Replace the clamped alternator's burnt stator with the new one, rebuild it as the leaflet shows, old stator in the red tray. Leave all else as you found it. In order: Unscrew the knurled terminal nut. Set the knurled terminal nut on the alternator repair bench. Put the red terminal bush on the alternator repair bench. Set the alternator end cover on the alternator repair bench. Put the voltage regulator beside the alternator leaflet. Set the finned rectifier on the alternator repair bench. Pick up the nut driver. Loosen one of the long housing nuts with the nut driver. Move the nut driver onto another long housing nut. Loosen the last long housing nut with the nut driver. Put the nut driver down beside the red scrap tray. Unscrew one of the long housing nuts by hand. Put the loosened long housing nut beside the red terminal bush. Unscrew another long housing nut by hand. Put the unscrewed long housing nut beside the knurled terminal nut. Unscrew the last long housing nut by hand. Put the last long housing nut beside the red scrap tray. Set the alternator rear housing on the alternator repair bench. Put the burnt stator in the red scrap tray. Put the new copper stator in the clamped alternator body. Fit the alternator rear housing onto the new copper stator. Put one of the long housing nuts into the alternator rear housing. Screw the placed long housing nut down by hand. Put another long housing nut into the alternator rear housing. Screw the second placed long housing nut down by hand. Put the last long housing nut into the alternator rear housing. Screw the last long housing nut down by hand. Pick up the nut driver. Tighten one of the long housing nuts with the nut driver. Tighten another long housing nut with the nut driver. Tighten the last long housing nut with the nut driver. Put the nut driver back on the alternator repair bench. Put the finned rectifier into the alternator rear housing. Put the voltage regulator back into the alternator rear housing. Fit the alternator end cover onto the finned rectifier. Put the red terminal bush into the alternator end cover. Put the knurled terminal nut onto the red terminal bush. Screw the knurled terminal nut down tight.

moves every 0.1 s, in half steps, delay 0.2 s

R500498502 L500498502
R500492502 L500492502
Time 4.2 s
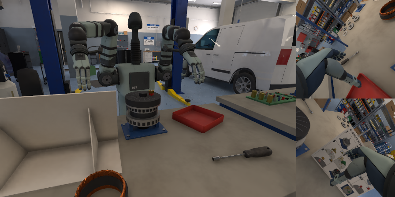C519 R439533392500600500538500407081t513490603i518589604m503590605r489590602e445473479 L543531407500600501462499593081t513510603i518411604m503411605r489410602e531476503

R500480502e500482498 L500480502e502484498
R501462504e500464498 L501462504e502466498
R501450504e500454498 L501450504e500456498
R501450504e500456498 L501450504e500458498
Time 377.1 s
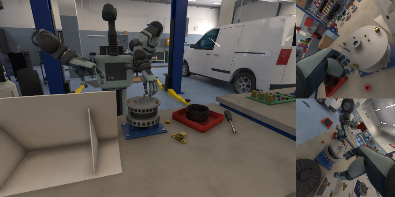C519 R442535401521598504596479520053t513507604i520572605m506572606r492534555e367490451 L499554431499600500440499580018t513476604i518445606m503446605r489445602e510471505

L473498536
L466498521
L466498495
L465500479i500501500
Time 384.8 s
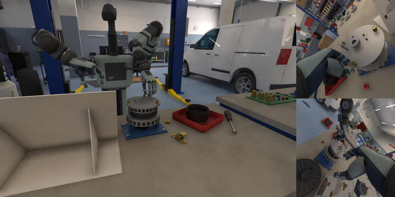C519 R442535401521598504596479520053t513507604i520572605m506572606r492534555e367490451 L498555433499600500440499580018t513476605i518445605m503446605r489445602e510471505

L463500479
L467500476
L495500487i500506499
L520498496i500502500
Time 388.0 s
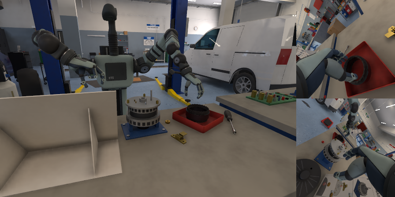C519 R442535401521598504596479520053t513507604i520572605m506572606r492534555e367490451 L558559440499600501421499561054t512494605i518427606m503427605r489427602e536480517

L599532516500488500500
L599532516500488498500
L599530516500488498500
L600530518500486498500
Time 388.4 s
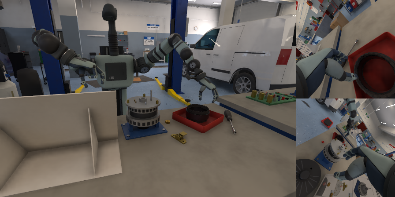C519 R442535401521598504596479520053t513507604i520572605m506572606r492534555e367490451 L579566442499600501416499554054t512494605i518427606m503427605r489427602e543487517

L600530518500486500500
L595530515500488500500
L587528515498490498500
L568522513498492498500
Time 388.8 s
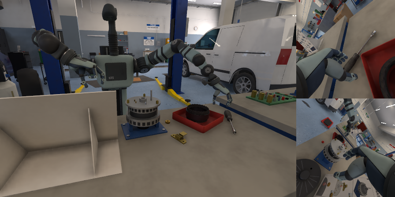C519 R442535401521598504596479520053t513507604i520572605m506572606r492534555e366490451 L600573446499600501411499546054t512494605i518427606m503427605r489427602e547496513

L547512509500494498500
L521504504
hold
hold
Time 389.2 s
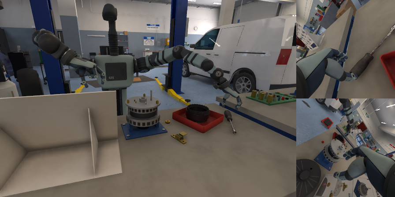C519 R443535401521598504596479520053t513507604i520572605m506572606r492534555e366490451 L616579448499600500408499540054t512494605i518427606m503427605r489427602e549506508

hold
hold
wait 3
L494496501
hold
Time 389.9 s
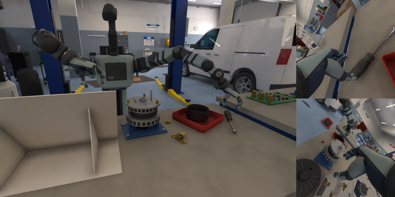C519 R442535401521598504596479520053t513507604i520572605m506572606r492534555e366490451 L616579448499600500408499540054t512494605i518427606m503427605r489427602e549506508

hold
hold
L489514496500494500500
L480532490500490500500
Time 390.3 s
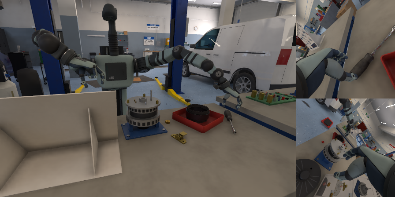C519 R442535401521598504596479520053t513507604i520572605m506572606r492534555e366490451 L616579448499600500408499540054t512494605i518427606m503427605r489427602e549506508

L480540490500492500500
L487540495500496500500
L494536499500498500500
L496530501
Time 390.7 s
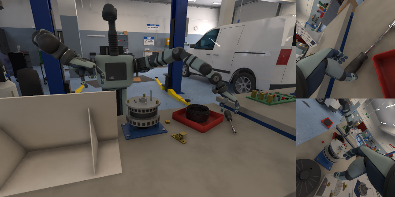C519 R442535401521598504596479520053t513507604i520572605m506572606r492534555e367490451 L613585446499600501406499535054t512494605i518427606m503427605r489427602e548508505

L498518502
hold
hold
Li500501500m500502500r500502500
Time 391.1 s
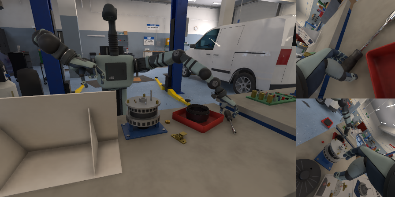C519 R442535401521598504596479520053t513507604i520572605m506572606r492534555e366490451 L613591445499600501406499534054t512494605i518427606m503427605r489427602e549512504

Lt500497500i500504500m500505500r500505500
hold
Li500504500m500505500r500505500
Lt500497500i500505500m500505500r500505500
Li500505500m500505500r500505500
Lt500498500i500505500m500505500r500505500
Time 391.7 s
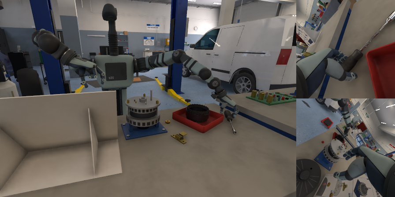C519 R442535401521598504596479520053t513507604i520572605m506572606r492534555e366490451 L613591446499600501406499534047t513491605i518431606m503432605r489432602e549512504

Lt500497500i500506500m500505500r500505500
Lt500496500i500506500m500505500r500505500
Lt500496500i500506500m500505500r500506500
L496498503t500495500i500506500m500505500r500506500
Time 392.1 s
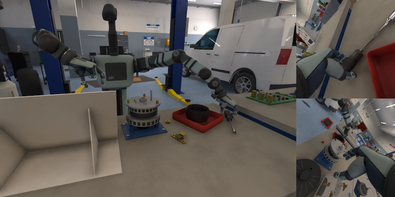C519 R442535401521598504596479520053t513507604i520572605m506572606r492534555e366490451 L613591446499600501406499534040t513489605i518437606m503437605r489437602e549512504

Lt500494500i500501500m500505500r500506500
Lt500498500m500505500r500506500
Lt500491498i500506498m500502499r500502499
Lt501478494i500513496m500505497r500504499
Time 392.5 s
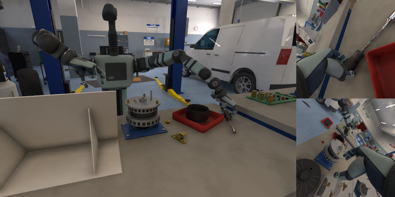C519 R442535401521598504596479520053t513507604i520572605m506572606r492534555e366490451 L613591446499600501406499534029t513485605i518443606m503444606r489445603e549512504

Lt503466488i499519494m501508496r501505498
Lt503465486i499519493m501509496
Lt503465487i499520493m501510497
Lt502466487
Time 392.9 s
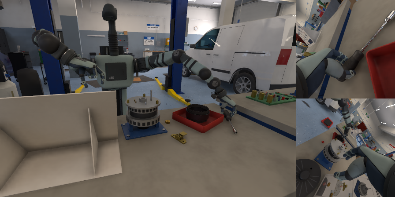C519 R442535401521598504596479520053t513507604i520572605m506572606r492534555e366490451 L613591446499600501406499534027t513484605i518444605m503445605r489446602e549512504

hold
Lm500510496
L498494502
L496474501
L492448500
L476422495e490460510
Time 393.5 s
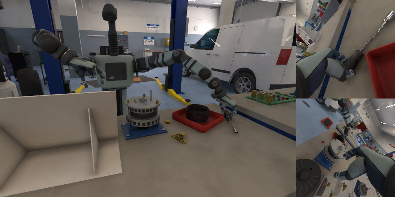C519 R442535401521598504596479520053t513507604i520572605m506572606r492534555e366490451 L613591446499600501406499534026t514483605i517444605m504445605r490446602e549512504

L459408490
L448402486
L441402483
L441402483
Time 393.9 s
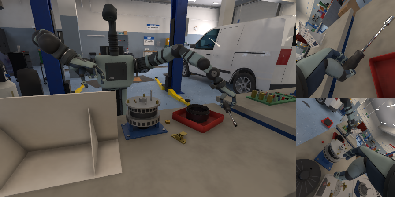C519 R443535401521598504596479520053t513507604i520572605m506572606r492534555e366490451 L607575444500600501406499534026t514483605i517444606m504445605r490446602e547503506

L441402483
L441404483
L441404483
L441404483t500466486
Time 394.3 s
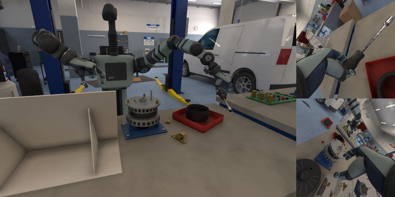C519 R442535401521598504596479520053t513507604i520572605m506572606r492534555e366490451 L597557440500600501406500535026t514483605i517444606m504445605r490446602e540491507

L441404483
L443404483
L444404485
L440406484500504500500
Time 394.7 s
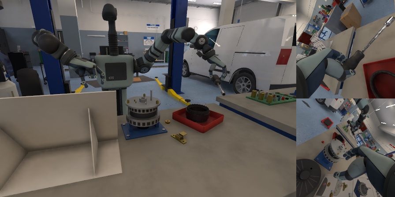C519 R442535401521598504596479520053t513507604i520572605m506572606r492534555e367490451 L584535436500600501406499534026t513483604i517444606m504445605r490446602e530482506

L437410482504508499500
L433422481510518500500
L432438479514526499500
L437456480518532496500
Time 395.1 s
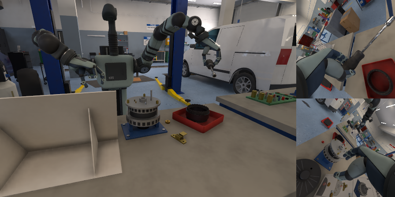C519 R442535401521598504596479520053t513507604i520572605m506572606r492534555e367490451 L571515432500600503408499538026t513483604i517444606m504445605r490446602e517477500

L444470485517534494500
L451482488517534494500
L455488489517534494500
L457492488517534494500e477506488
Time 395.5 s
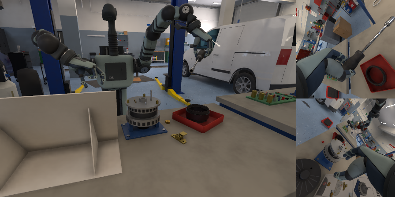C519 R442535401521598504596479520053t513507604i520572605m506572606r492534555e367490451 L560508428504599513417496556026t513483604i517444606m504445605r490446602e506478494

L459496490515534493500e480502492
L459500490514534491500
L460502492514534491500
L462502494514534489500
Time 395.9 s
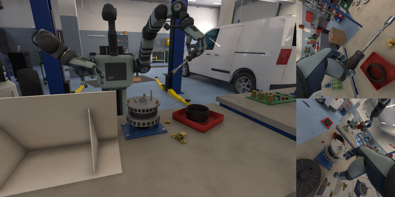C519 R442535401521598504596479520053t513507604i520572605m506572606r492534555e366490451 L550506425515596525435490576026t513483604i517444606m504445605r490446602e500477493

L464502493514534487500
L462504492512534487500
L462506492512534487500
L464506493511534485500
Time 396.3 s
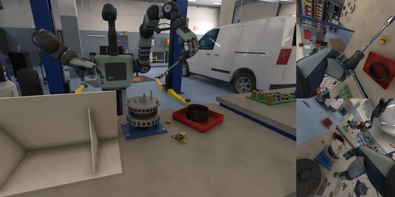C519 R442535401521598504596479520053t513507604i520572605m506572606r492534555e366490451 L542506423530591529455486588026t513483604i517444606m504445605r490446602e496475495

L464506495509534486500
L462506495507534486500
L462504495507534484500
L462504494507534482500
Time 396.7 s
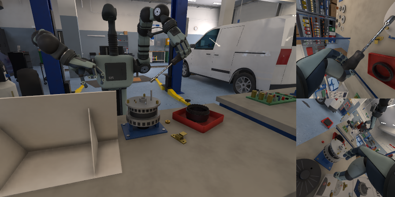C519 R442535401521598504596479520053t513507604i520572605m506572606r492534555e366490451 L535508420546585527477483596026t513483604i517444606m504445605r490446602e493471499

L464506493507534482500
L464506495505534483500
L465506497503534483500
L465506497503534483500t500466487i500521492
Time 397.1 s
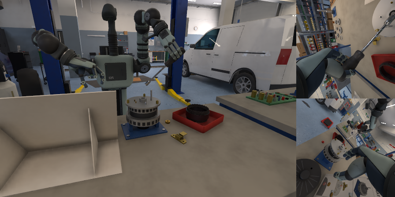C519 R442535401521598504596479520053t513507604i520572605m506572606r492534555e367490451 L527509418563576517499479598026t513483604i517444606m504445605r490446602e490468504

L464506495503534483500
L464506495500534482500
L465506497498534482500i497519493
L465504497498534482500
